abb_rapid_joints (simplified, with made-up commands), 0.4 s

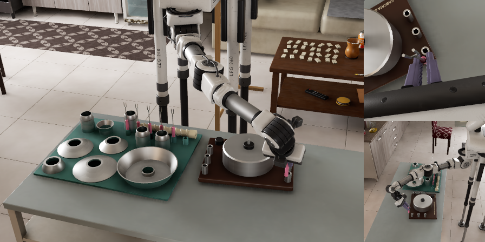R joints -24 91 -97 28 -52 105 -116, 676 460 115, -57 8 -82, 14 99 0, 10. Torso joints 668. Base. Camera 1915 576 1024, -80 -29 -53, -32 95 -4
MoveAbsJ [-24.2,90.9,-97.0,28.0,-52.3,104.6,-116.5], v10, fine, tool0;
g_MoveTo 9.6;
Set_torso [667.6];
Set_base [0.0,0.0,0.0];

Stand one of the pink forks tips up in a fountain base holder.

MoveAbsJ [-18.5,91.1,-96.1,42.5,-51.7,99.1,-109.4], v150, fine, tool0;
g_MoveTo 0.0;
Set_base [-0.1,0.1,0.0];
